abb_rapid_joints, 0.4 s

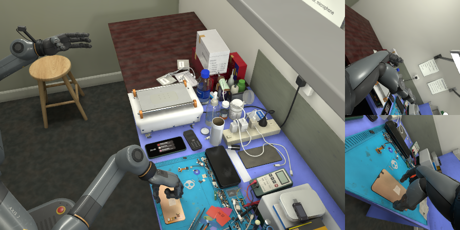R joints 13 51 -36 107 4 -82 59, 550 -355 27, -8 -34 -94, 94 -35 5, 40, tips 17 7 124, 27 84 125, 6 44 75, -13 40 67. L joints -27 32 18 134 -88 25 -126, 457 228 351, 50 -85 17, -87 -48 12, 96, tips 17 13 122, 29 -106 124, 6 -107 125, -18 -107 121. Torso joints 619. Camera 312 -810 955, 34 62 -71, 88 -48 0
T_ROB_R: MoveAbsJ [13.3,50.8,-36.2,106.7,4.1,-82.1,58.7], vmax, fine, tool0;
T_ROB_R: g_MoveTo 40.3;
T_ROB_R: Set_thumb [17.1,7.3,123.7];
T_ROB_R: Set_index [27.0,84.4,124.9];
T_ROB_R: Set_middle [5.6,43.7,75.0];
T_ROB_R: Set_ring [-13.1,40.0,66.7];
T_ROB_L: MoveAbsJ [-27.2,31.8,18.3,134.3,-88.2,25.0,-125.9], vmax, fine, tool0;
T_ROB_L: g_MoveTo 96.0;
T_ROB_L: Set_thumb [16.8,12.6,122.0];
T_ROB_L: Set_index [29.1,-105.9,123.5];
T_ROB_L: Set_middle [5.6,-106.9,124.6];
T_ROB_L: Set_ring [-18.0,-107.0,121.0];
Set_torso [619.3];

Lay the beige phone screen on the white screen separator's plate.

T_ROB_R: MoveAbsJ [13.1,50.1,-37.0,105.2,3.1,-80.9,59.3], vmax, fine, tool0;
T_ROB_R: g_MoveTo 40.5;
T_ROB_R: Set_thumb [17.1,7.7,123.7];
T_ROB_R: Set_index [26.9,84.7,124.9];
T_ROB_R: Set_middle [5.6,43.8,75.4];
T_ROB_R: Set_ring [-13.1,40.0,66.8];
T_ROB_L: MoveAbsJ [-27.2,31.8,18.3,134.2,-88.2,24.9,-125.8], vmax, fine, tool0;
